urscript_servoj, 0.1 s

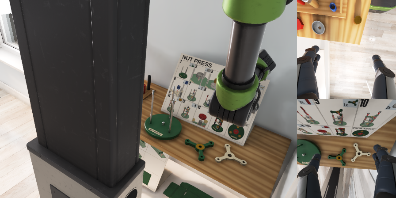R joints 0 12 83 40 -98 88, 533 -151 167, 0 1 -100, 13 -99 -1, 126, tips 0 -75 146, 12 74 147, -12 74 147. L joints 41 32 52 -27 -114 -46, 444 589 170, 0 0 -100, -100 0 0, 126, tips 0 75 145, 12 -74 147, -12 -74 147. Torso joints 841. Base. Camera -411 -328 770, 72 42 -55, 54 -84 7
servoj([-0.0057, 0.2008, 1.4521, 0.7027, -1.7099, 1.5296]) # right
rq_move(0) # right
set_thumb([0.000, -0.075, 0.146]) # right
set_index([0.012, 0.074, 0.147]) # right
set_middle([-0.012, 0.074, 0.147]) # right
servoj([0.7146, 0.5603, 0.9101, -0.4769, -1.9882, -0.7945]) # left
rq_move(0) # left
set_thumb([0.000, 0.075, 0.145]) # left
set_index([0.012, -0.074, 0.147]) # left
set_middle([-0.012, -0.074, 0.147]) # left
set_torso([0.841])
set_base([0.000, 0.000, 0.0000])

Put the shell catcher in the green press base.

servoj([-0.0081, 0.2013, 1.4511, 0.7018, -1.7079, 1.5309]) # right
servoj([0.7157, 0.5653, 0.8993, -0.4762, -1.9839, -0.7930]) # left
set_base([-0.020, 0.040, -0.0942])
